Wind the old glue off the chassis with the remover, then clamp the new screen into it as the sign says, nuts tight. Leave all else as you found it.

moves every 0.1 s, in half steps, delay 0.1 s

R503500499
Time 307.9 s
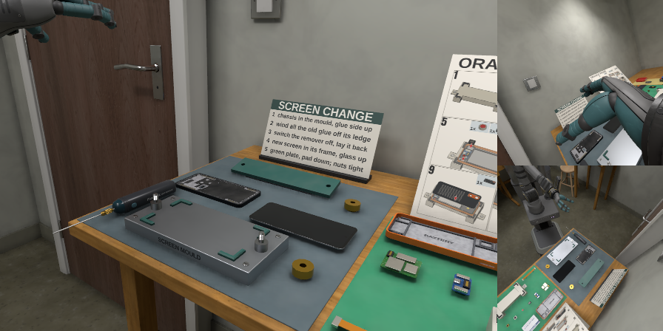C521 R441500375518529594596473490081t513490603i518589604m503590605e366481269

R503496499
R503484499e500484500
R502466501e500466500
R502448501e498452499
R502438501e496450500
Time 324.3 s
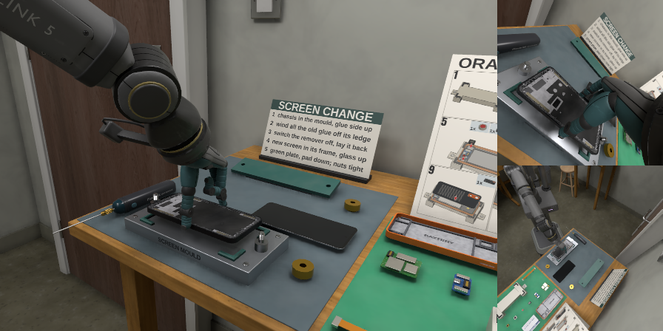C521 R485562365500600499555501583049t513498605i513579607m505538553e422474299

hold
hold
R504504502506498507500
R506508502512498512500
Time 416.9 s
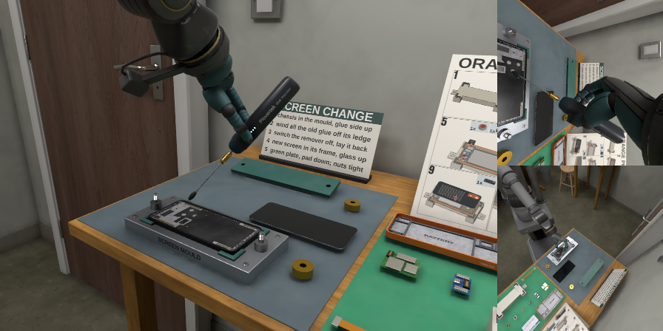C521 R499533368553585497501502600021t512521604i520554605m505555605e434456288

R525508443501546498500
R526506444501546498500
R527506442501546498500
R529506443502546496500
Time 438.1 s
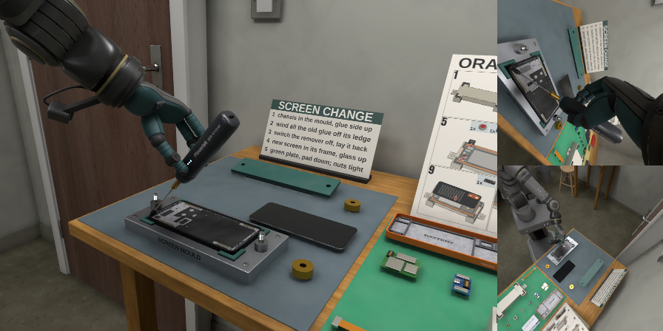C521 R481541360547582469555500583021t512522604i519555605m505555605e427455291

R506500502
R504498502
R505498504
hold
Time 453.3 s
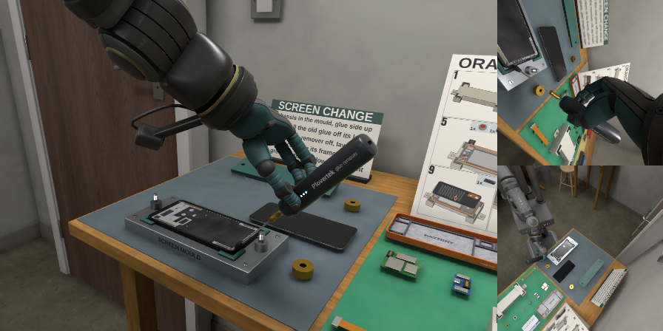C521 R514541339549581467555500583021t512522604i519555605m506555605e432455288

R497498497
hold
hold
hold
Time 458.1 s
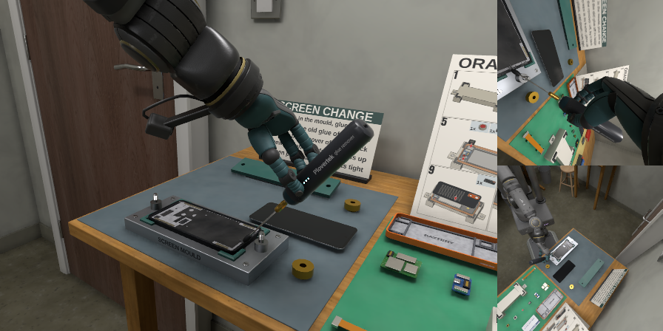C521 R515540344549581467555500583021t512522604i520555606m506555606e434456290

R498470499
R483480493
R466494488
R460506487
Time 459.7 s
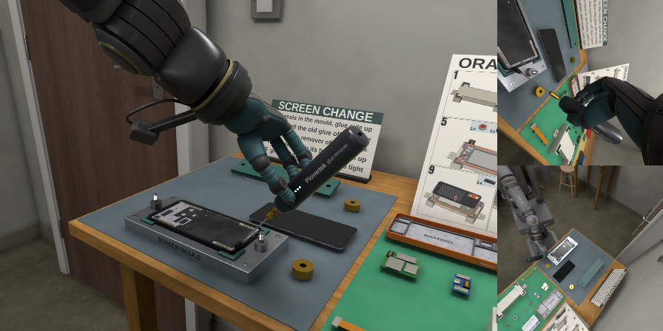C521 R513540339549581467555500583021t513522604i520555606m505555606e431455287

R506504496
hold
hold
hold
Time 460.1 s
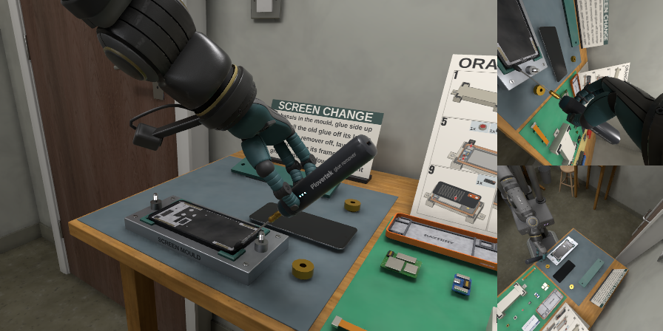C521 R514541338549581467555500583021t513522604i520555606m505555606e432455288

Rt500517495m499491496
hold
hold
R501498498
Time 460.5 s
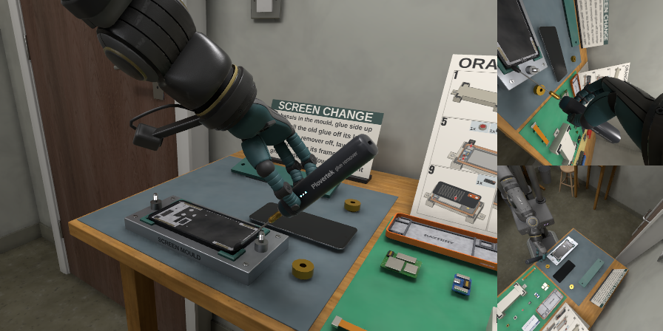C521 R514541338549581467555500583021t512522604i520555605m505555606e432455288

hold
hold
hold
R502500501
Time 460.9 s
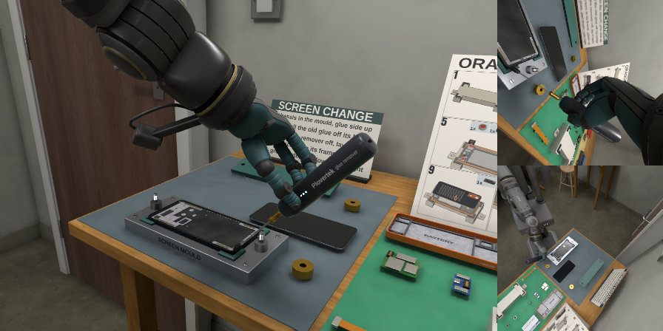C521 R514541338549581467555500583021t511522604i520555605m505555606e431455288

hold
R503500503
R503498503
R505498504
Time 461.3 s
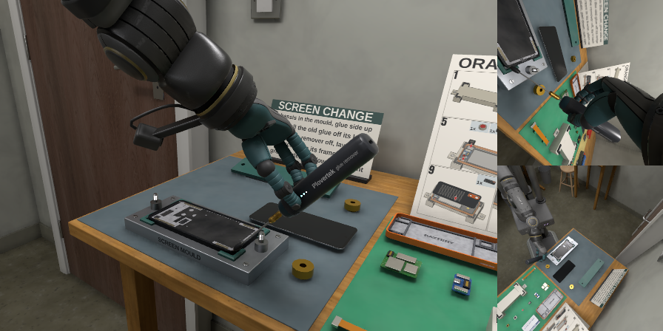C521 R514541338549581467555500583021t511522604i520555605m505555606e432455288

R505498504
R505500504
R503500503
R503500503
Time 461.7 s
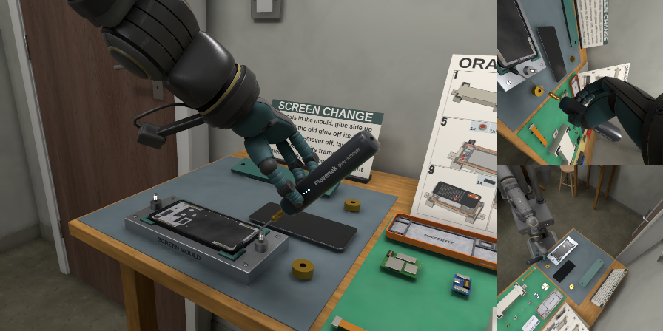C521 R514541339549581467555500583021t511522604i520555605m505556606e432455288

R503500503t503516495
R503500503
R503498503
R503498503
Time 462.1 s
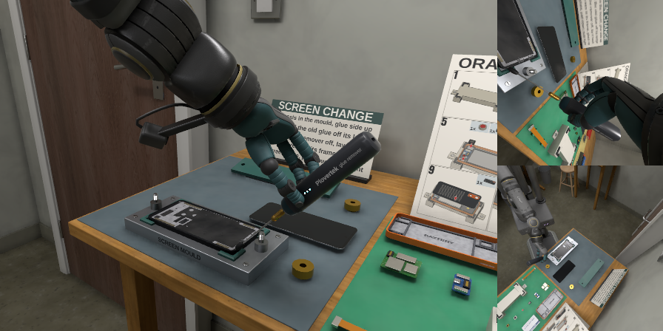C521 R515541340549581467555500583021t511522604i520555605m505556606e433456289

R505498504
R505500504
R505498504
R503498503
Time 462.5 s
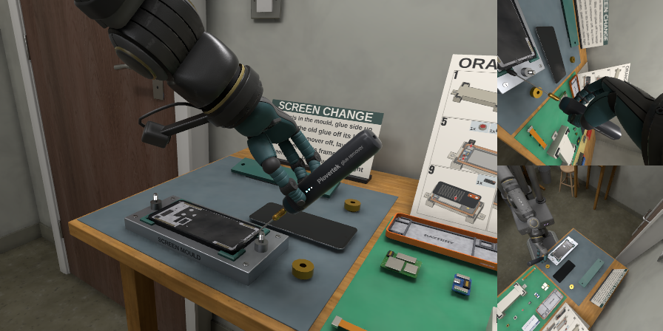C521 R515541340549581467555500583021t511522604i520555605m505556606e433456289

R503498503
R503500503
R503500503
R503500503
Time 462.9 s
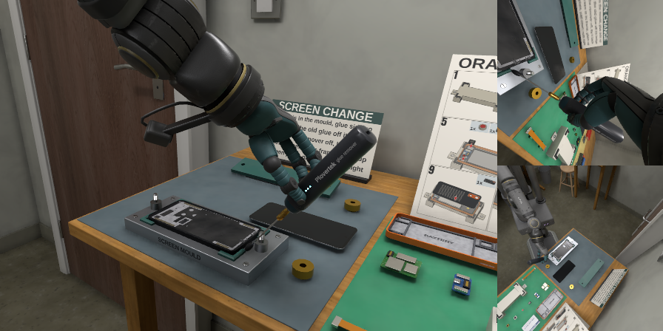C521 R516541341549581467555500583021t512522604i520555605m505555606e434456289

R503500503
R505498504
R505498504
hold
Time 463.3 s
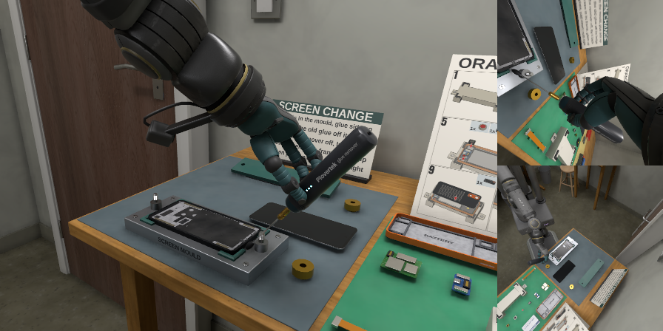C521 R516541342549581467555500583021t512522604i520555605m505555606e434456290

R503500503i499492497
R503500503
R503500503
R503498503
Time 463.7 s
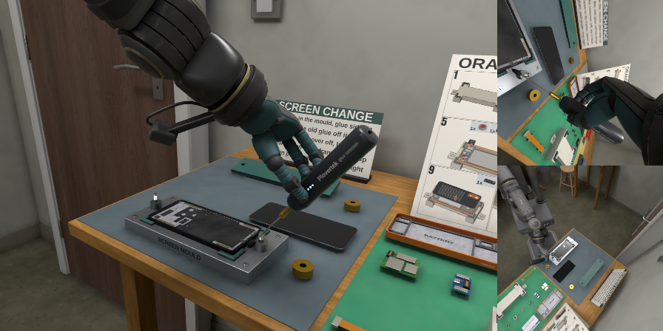C521 R517541343549581467555500583021t512522604i520555605m505555605e435456290

R503498503
R503498503
R504500502
R504500502
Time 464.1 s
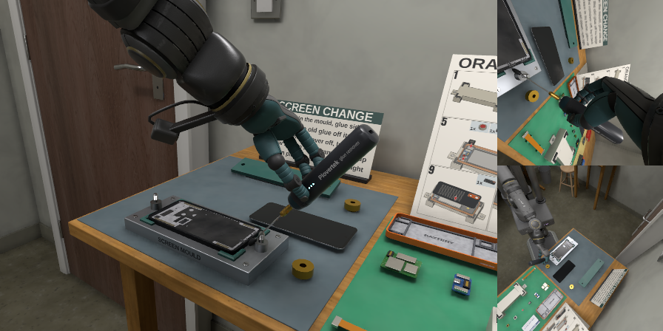C521 R517541343549581467555500583021t512522604i520555605m505555605e435456291

hold
hold
hold
hold
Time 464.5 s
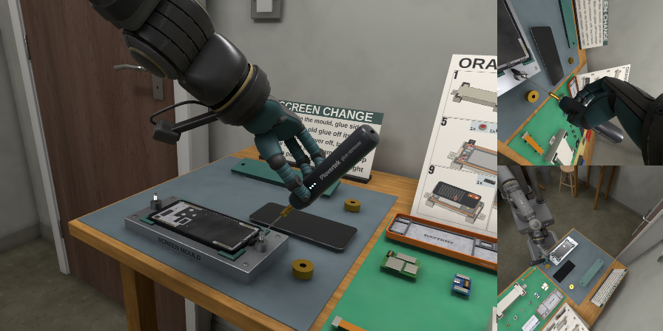C521 R517541343549581467555500583021t512522604i520555605m505555605e436456291

hold
hold
hold
R500498500
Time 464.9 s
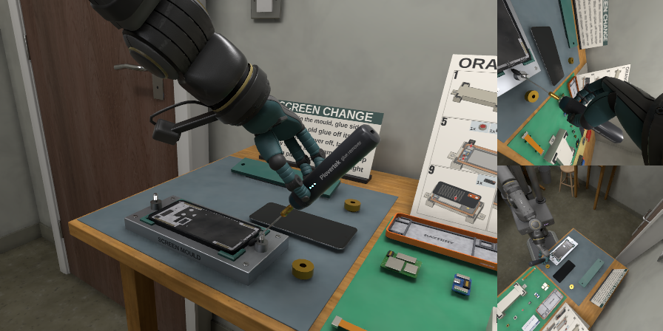C521 R517541343549581467555500583021t512522604i520555605m505555605e436456291

R494494504
R489488506
R491482507
R494476504
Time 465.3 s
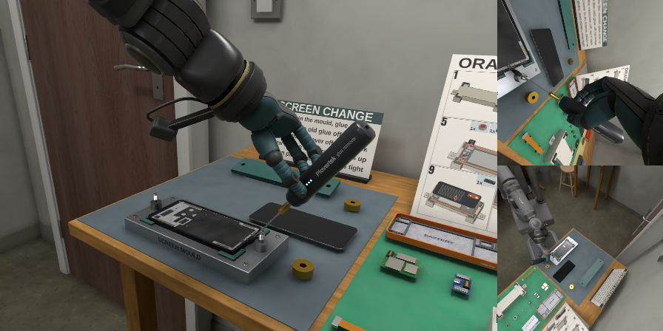C521 R516540344549581467555500583021t512522604i520555605m505555605e435456291

R499470502
R499470497
R482480490498500499500
R463494484
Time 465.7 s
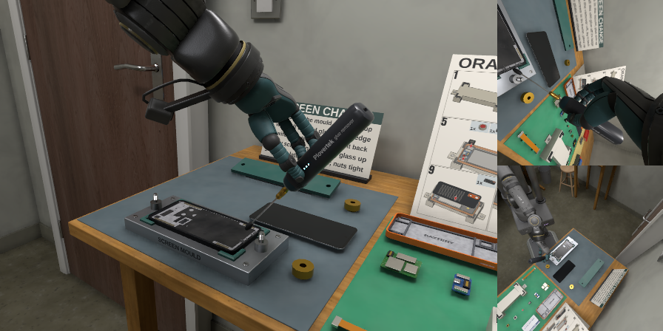C521 R515536344549581467555500583021t513522604i520555605m505555605e433456289

R457506484
R464512487
R482510492
R493508495
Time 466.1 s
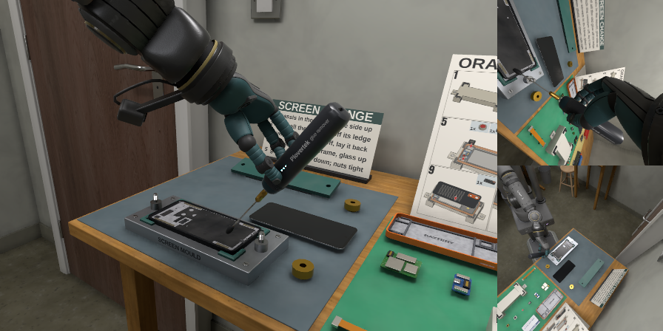C521 R509536342550580467555500583021t513522604i520555605m505555605e428455286

R507506494
R515508491
R518510488t500516496m500492497
R518512488
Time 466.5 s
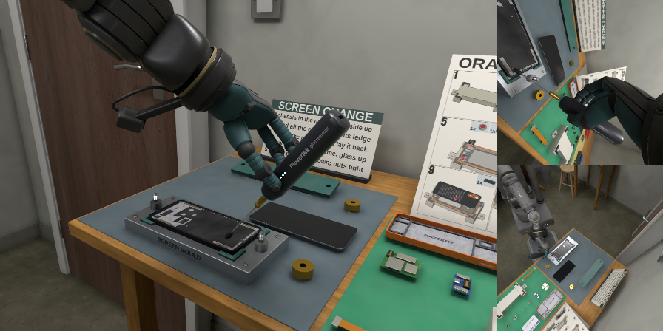C521 R509538341550580467555500583021t513522604i520555605m505555605e428455286

R517512490
R517512490
R517512490
R515510491
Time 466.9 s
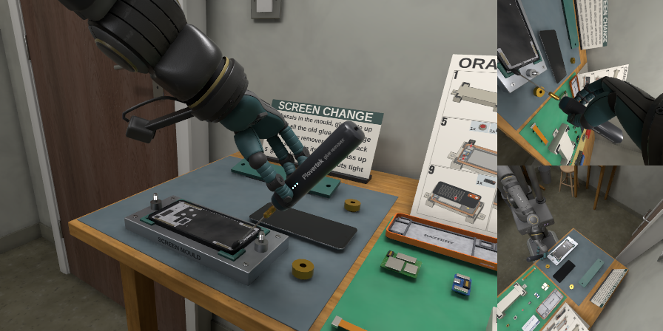C521 R512540339550580467555500583021t512521604i520555605m505555605e430455287

R509508493
hold
hold
hold
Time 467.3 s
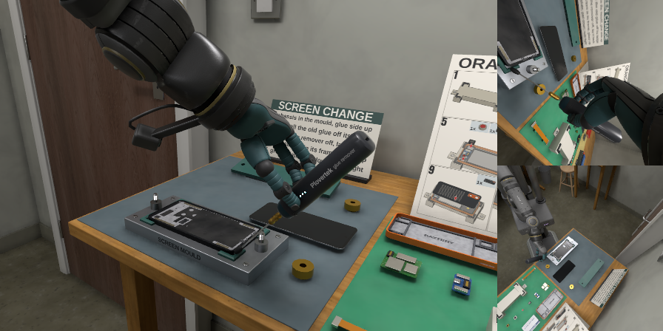C521 R514541338550580467555500583021t511521604i520554605m505555605e432455288

hold
hold
R503498503
R504500506
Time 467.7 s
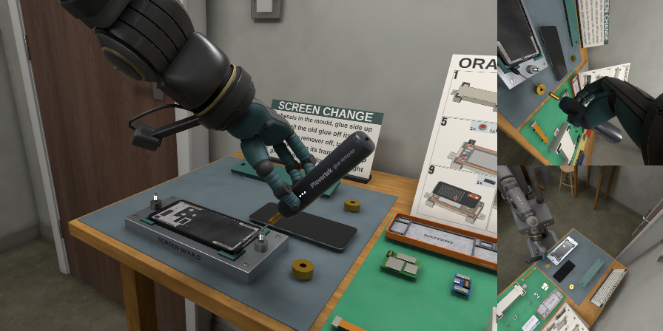C521 R514541338550580467555500583021t511521604i520554605m505555605e431455288

R504500506t502517495
R503500503
hold
R503500503
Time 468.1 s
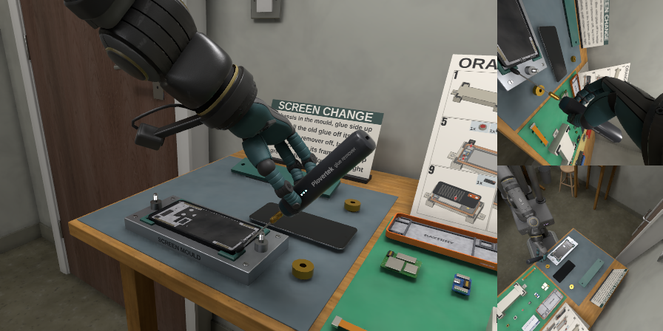C521 R514541339550580467555500583021t511521604i520554605m505555605e432455288

hold
R505500504
hold
R503498503
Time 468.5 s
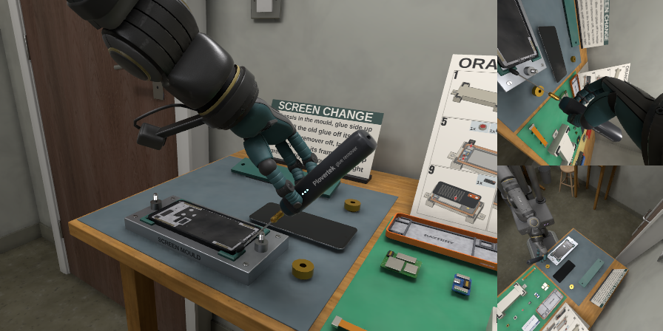C521 R514541340550580467555500583021t511521604i520554605m505555605e433455289

R503498503
R505498504
R505500504
hold
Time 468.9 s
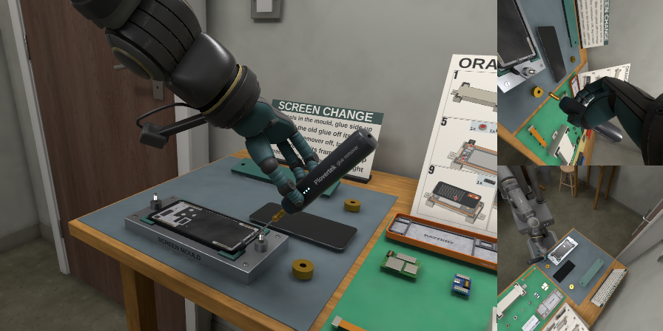C521 R515541340550580467555500583021t511521604i520554605m505555605e433456289

R503500503
R503498503
R503498503
R503500503
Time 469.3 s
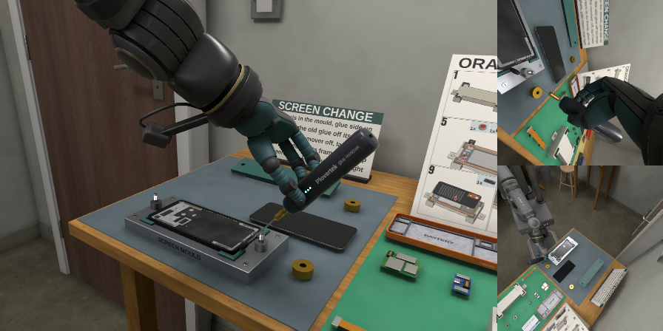C521 R515541341550580467555500583021t511521604i520554605m505555605e434456289

R503500503
R503500503
R503500503t503517495
R503500503
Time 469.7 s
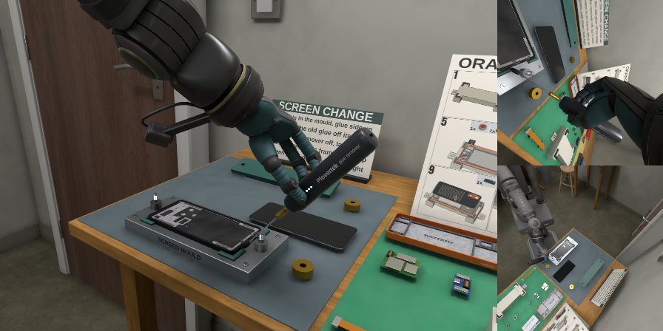C521 R516541341550580467555500583021t512521604i520555605m505555605e434456290

R505498504
R505498504
R505498504
hold
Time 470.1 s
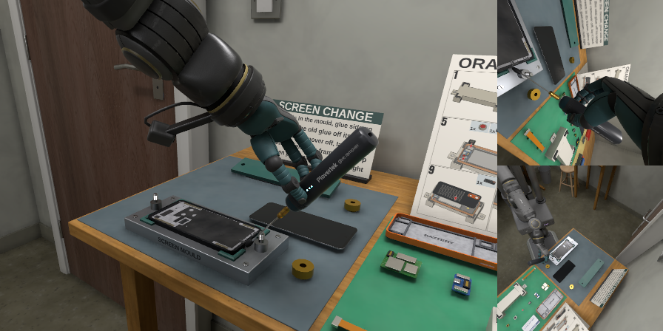C521 R516541342550580467555500583021t513521604i520555605m505555605e435456290

R503498503
R503500503
R503500503
R503500503
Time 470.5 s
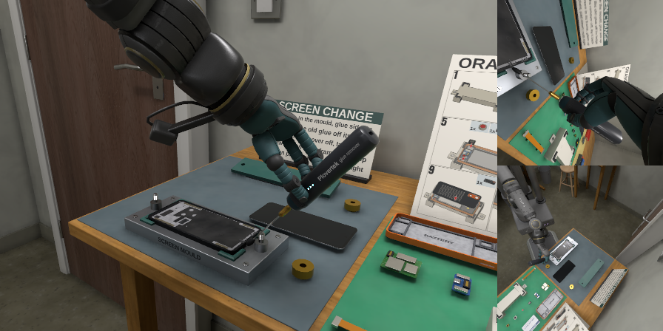C521 R517541343550580467555500583021t513521604i520555605m505555605e435456291

R503498503
R503498503
R503498503
R505500504
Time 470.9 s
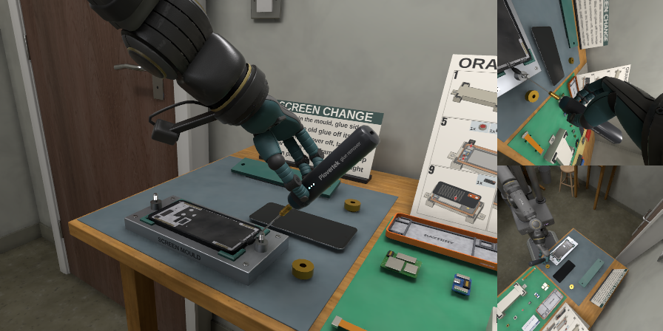C521 R517541344550580467555500583021t513521604i520555605m505555605e436456291

R505500504501500498500
hold
hold
hold
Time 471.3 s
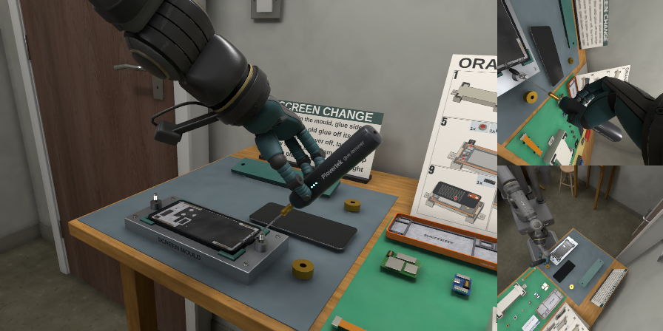C521 R517541344550580467555500583021t512522604i520555605m505555606e436457291

R502498501
hold
hold
hold
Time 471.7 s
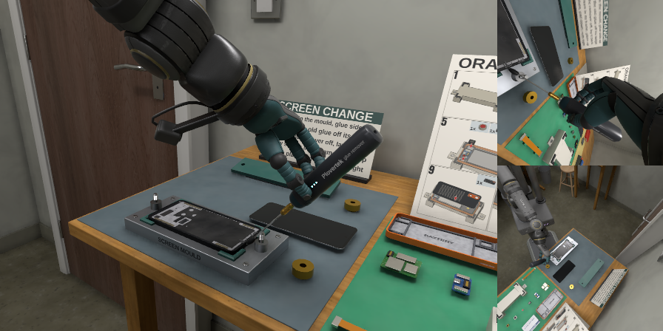C521 R518541344550580467555500583021t512522604i520555605m505555606e436457291

R502500501
R503500503
hold
R503498503
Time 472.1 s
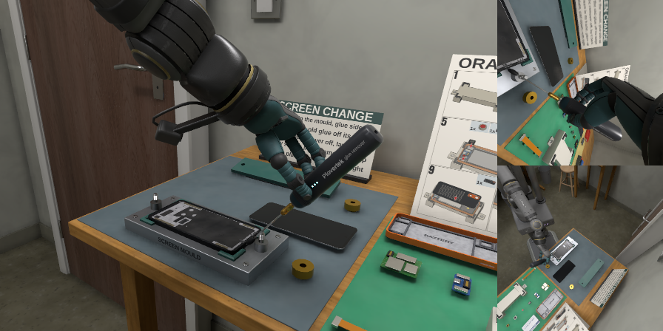C521 R518541345550580467555500583021t512522604i520555605m505556606e437457292

R503498503
R505498504
R505500504
R505500504
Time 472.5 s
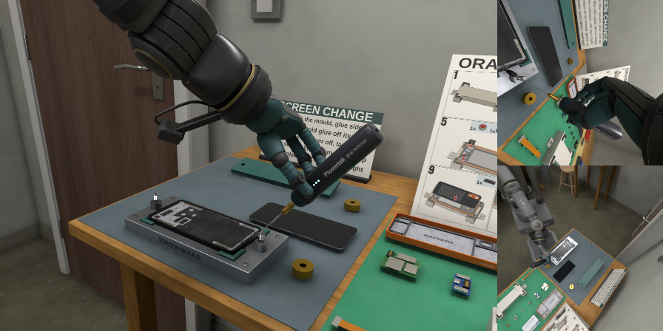C521 R518541345550580467555500583021t511522604i520554605m505556606e437457292

R503500503
R503498503
R503498503
R505498504t505517495i498493498m500490496
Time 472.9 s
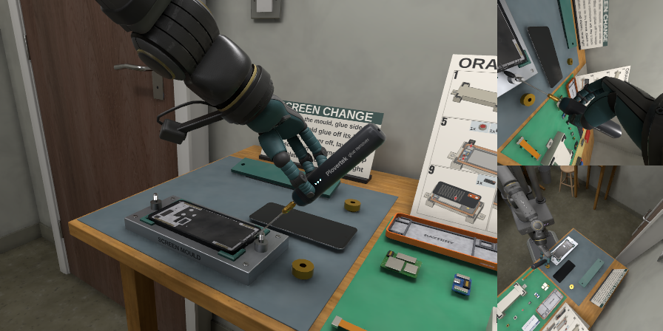C521 R519541346550580467555500583021t510522604i520554605m505556606e438457292

hold
R505500504
hold
R505500504
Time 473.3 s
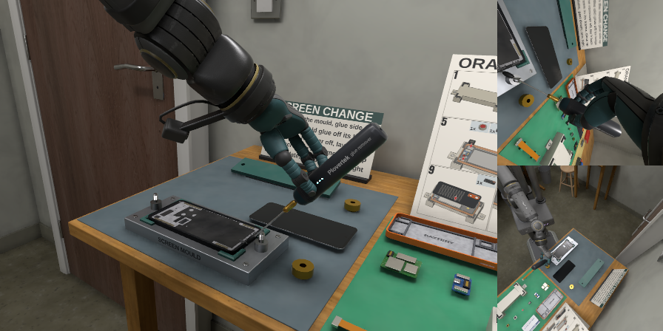C521 R519541347550580467555500583021t510522604i519554605m506556606e438457293

R503498503t506517495
R504498506
hold
R503500503
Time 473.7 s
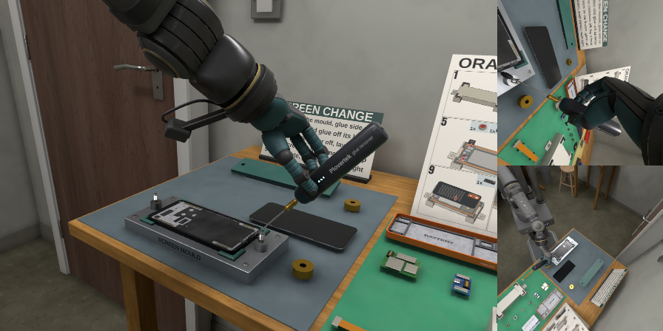C521 R520541347550580467555500583021t511522604i519554605m506556606e439458293

R503500503
hold
R505498504
hold
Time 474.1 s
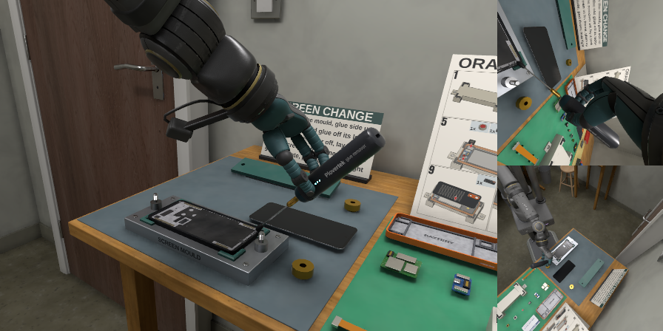C521 R520541348550580467555500583021t515521604i519555605m506554605e439458294

R505498504
Rt500517495m499492497
R503500503
R503500503
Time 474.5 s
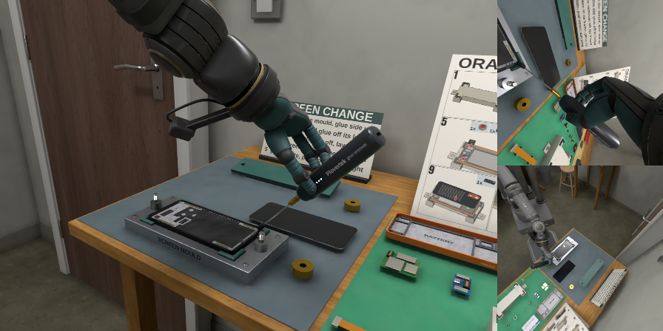C521 R520541349550580467555500583021t515521604i519555605m506554605e440458294

R503500503
R503498503t499517495
R504500502
R504500502
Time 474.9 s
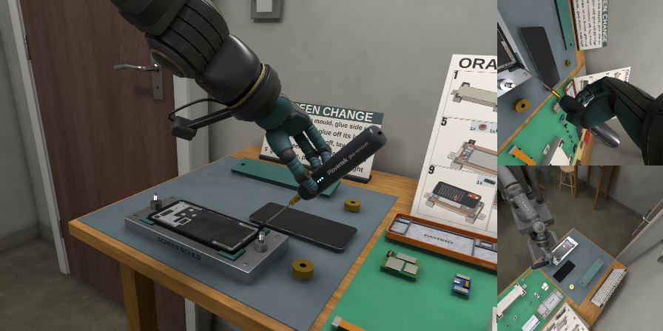C521 R521541350550580467555500583021t514521604i519555605m506555606e440458294

R506500502
R505498504
hold
hold
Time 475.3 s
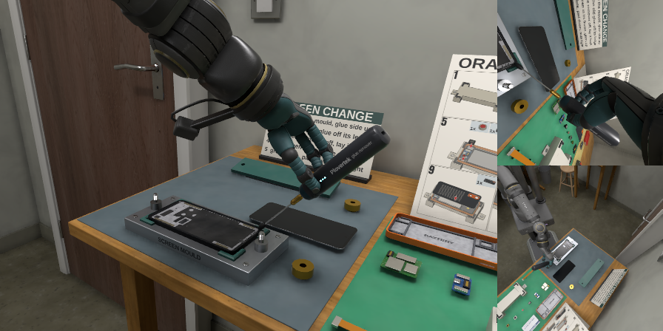C521 R521541350550580467555500583021t513522604i519555605m506555606e441459295

hold
hold
hold
Rt499517495i500493498m499492496
